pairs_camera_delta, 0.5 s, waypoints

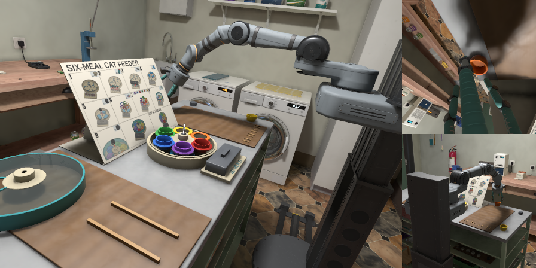R -217 -170 1214, -63 68 38, 76 63 13, 84. Base. Camera 409, 13 -91 -39

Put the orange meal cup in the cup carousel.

position x=-3 y=+15 z=+5 rotation rx=+0.0 ry=-0.2 rz=+0.1
